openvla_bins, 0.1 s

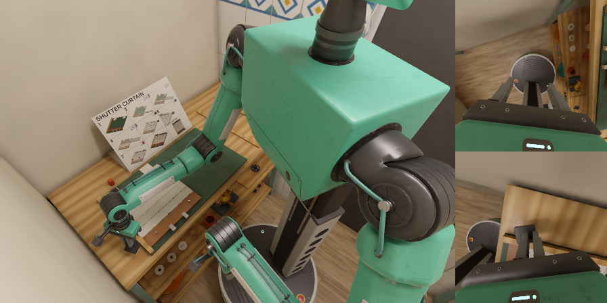R -362 334 919, -4 77 63, -96 -20 18, 9. L -10 345 779, 0 66 75, -41 -68 60, 74. Base. Camera 980, 0 -66 -75

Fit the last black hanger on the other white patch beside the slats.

129 112 135 128 130 130 0 128 128 128 128 128 128 171 128 128 128
